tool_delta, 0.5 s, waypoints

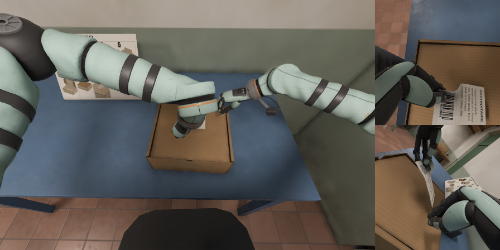R 124 423 365, -23 97 6, -96 -24 14, 0, tips 12 35 104, 18 42 105, 3 41 105. L 5 404 288, 33 73 59, 64 -64 44, 0, tips 12 -35 104, 17 -41 105, 3 -43 105. Base. Head -2 49. Camera 592, 0 81 58, 100 0 0

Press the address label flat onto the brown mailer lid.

R499505516493505492501t501502499i499498499m500499499 L496501500513514503500t507488495i499508497m500505497 E500499
